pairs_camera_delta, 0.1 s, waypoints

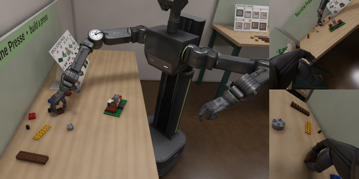R -414 114 1059, -8 82 56, -73 34 -60, 27, tips 12 19 104, 20 58 106, 5 58 105, -8 34 55, -18 33 49. L 312 124 817, -8 82 56, 99 -1 16, 40, tips 13 -13 104, 20 -65 105, 5 -65 105, -8 -34 55, -18 -33 50. Base. Camera 737, 8 -83 -56

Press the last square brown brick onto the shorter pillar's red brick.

R: position x=+3 y=-8 z=-4 grip=-15 thumb thumb_x=+4 thumb_y=+35 thumb_z=-15 index index_x=-3 index_y=-19 index_z=-6 middle middle_x=+0 middle_y=-15 middle_z=-7 ring ring_x=+0 ring_y=+0 ring_z=-4 little little_x=+1 little_y=+1 little_z=-3 | L: position x=-1 y=+0 z=+0 rotation rx=+0.2 ry=+0.5 rz=+0.4 grip=-1 thumb thumb_x=-1 thumb_y=+1 thumb_z=+0 index index_x=-1 index_y=+0 index_z=+0 middle middle_x=+0 middle_y=+0 middle_z=+0 ring ring_x=+0 ring_y=+0 ring_z=+0 little little_x=+0 little_y=+0 little_z=-1 | base forward=+0 left=+0 turn_left=+0.0
